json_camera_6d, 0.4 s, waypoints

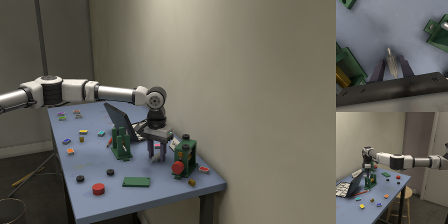R -40 161 1242, 0 94 35, -86 -18 48, 39. Base. Camera 603, 0 -94 -35
{"arm": {"position": [-0.040, 0.161, 1.242], "rotation": [-0.513, 0.302, -0.803, -0.858, -0.181, 0.480], "gripper": 0.039}, "base": [0.000, 0.000, 0.000]}

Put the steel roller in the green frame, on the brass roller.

{"arm": {"position": [-0.040, 0.161, 1.242], "rotation": [-0.504, 0.303, -0.809, -0.864, -0.180, 0.470], "gripper": 0.000}, "base": [0.000, 0.000, 0.000]}
